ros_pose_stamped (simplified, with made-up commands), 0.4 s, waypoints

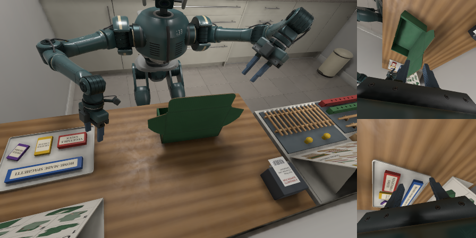R 514 -378 119, 23 -22 -95, 80 60 6, 65. L 526 218 342, 10 -50 -86, 96 26 -4, 35. Base. Camera 957 -220 712, -59 25 -77, 27 96 10
right_pose: {position: {x: 0.5143, y: -0.3776, z: 0.1187}, orientation: {x: 0.445, y: 0.880, z: -0.048, w: 0.157}}
right_gripper: {position: 0.0654}
left_pose: {position: {x: 0.5256, y: 0.2179, z: 0.3417}, orientation: {x: 0.582, y: 0.768, z: -0.178, w: 0.199}}
left_gripper: {position: 0.0346}
base: {forward: 0.0000, left: 0.0000, turn_left: 0.000}

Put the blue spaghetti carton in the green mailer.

right_pose: {position: {x: 0.5387, y: -0.4576, z: 0.1172}, orientation: {x: 0.571, y: 0.808, z: -0.063, w: 0.130}}
left_pose: {position: {x: 0.5702, y: 0.1842, z: 0.3533}, orientation: {x: 0.694, y: 0.663, z: -0.210, w: 0.186}}
